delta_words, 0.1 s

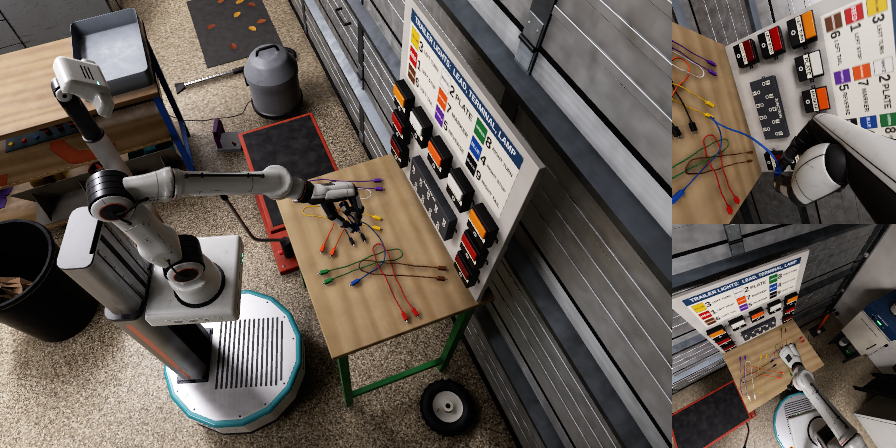R -13 1259 788, 44 79 -42, 78 -10 62, 0, tips 18 52 176, 24 79 178, 9 64 90, -14 60 79, -31 59 72. Base. Camera 1564, -5 85 53, 100 5 0

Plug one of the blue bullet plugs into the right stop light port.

R right 3 up 27 tipaway 1 ccw 7 tipright 6t505521492i503481492m500499500r500500500l501500500 B500500500
